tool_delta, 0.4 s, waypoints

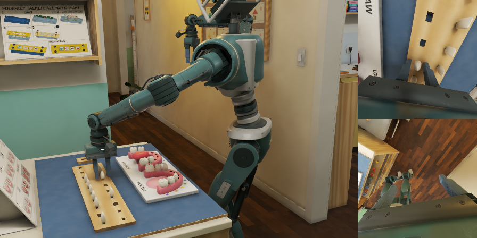R 65 206 2034, 0 100 0, 36 0 93, 110. L -297 548 1281, -1 100 1, -92 0 -38, 32. Base. Camera 1371, -1 26 97, 100 2 0

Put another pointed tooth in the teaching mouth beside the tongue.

R500500500 L500500500500500500479 B500500500
